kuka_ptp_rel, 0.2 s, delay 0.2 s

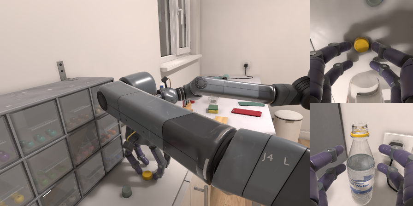R joints 12 13 -21 94 48 -22 59, 816 -64 145, 83 54 -14, 54 -84 0, 69, tips 22 -44 176, 22 45 176, -22 45 176, -22 -45 176. L joints 36 27 -34 77 -136 95 21, 652 148 20, -1 -8 -100, 100 -4 0, 37, tips 22 28 176, 22 -29 176, -22 -28 176, -22 28 176. Torso joints 690. Camera 408 547 390, 44 -84 -32, -89 -44 -7

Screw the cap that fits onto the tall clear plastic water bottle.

R: PTP_REL {A1 0.04, A2 0.01, A3 -0.02, A4 -0.07, A5 0.05, A6 0.02, A7 -0.02}
R: GRIP(32.8)
R: SET_thumb({thumb_x 0.0, thumb_y 8.1, thumb_z -0.2})
R: SET_index({index_x 0.0, index_y -7.7, index_z 0.0})
R: SET_middle({middle_x 0.0, middle_y 6.8, middle_z 0.2})
R: SET_ring({ring_x 0.0, ring_y -9.1, ring_z 0.1})
L: PTP_REL {A1 0.02, A2 -0.05, A3 -0.03, A4 -0.07, A5 -0.02, A6 -0.03, A7 0.00}
L: GRIP(13.0)
L: SET_thumb({thumb_x 0.0, thumb_y 0.0, thumb_z -0.9})
L: SET_index({index_x 0.0, index_y 0.6, index_z -0.9})
L: SET_middle({middle_x 0.0, middle_y 2.3, middle_z -1.4})
L: SET_ring({ring_x 0.0, ring_y -2.1, ring_z -1.4})
